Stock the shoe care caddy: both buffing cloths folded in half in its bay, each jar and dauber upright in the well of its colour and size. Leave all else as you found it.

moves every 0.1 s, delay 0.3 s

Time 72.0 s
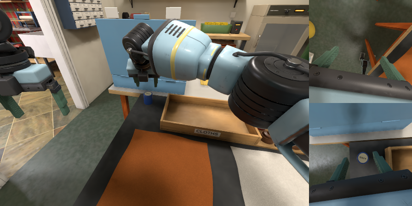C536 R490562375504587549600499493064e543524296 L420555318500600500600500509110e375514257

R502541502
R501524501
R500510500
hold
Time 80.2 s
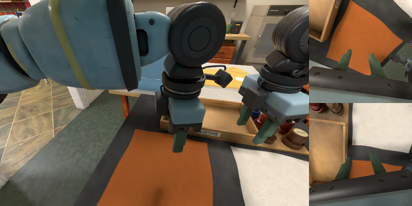C536 R554559304501600500509500400048e620521270 L507559299500600499508499400046e433512284

hold
hold
B499499496
B497495483
B495491466
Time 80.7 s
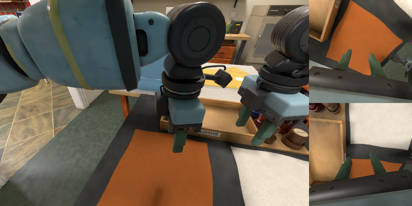C536 R553558303500600500508500400048e620521270 L507559299500600500508500400046e432512284

B493487451
B491484440
B490482434
B489483434
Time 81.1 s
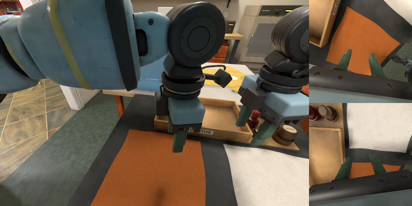C536 R553558303500600500508500400048e620521270 L507559299500600499508499400046e433512284

B490484439
B492487449
B495491464
B498496482
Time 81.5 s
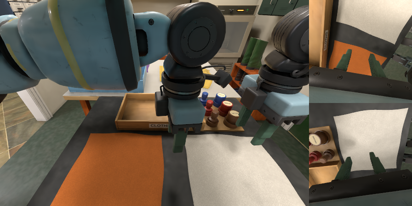C536 R553559303500600500508500400048e620521270 L507559299500600499508499400046e432512284

hold
hold
hold
hold
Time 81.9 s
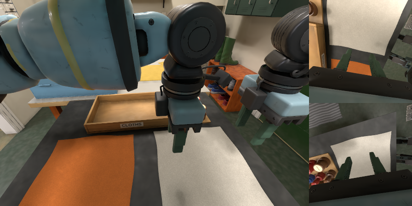C536 R553559303500600500508500400048e619521270 L507559299500600500508500400046e432512284

R501523500500500501500 L500522501500500501500
R501546500 L499544502
R502556500499500502500 L499555502499500501500e500525508
R502552500499500502500 L499551502500500502500
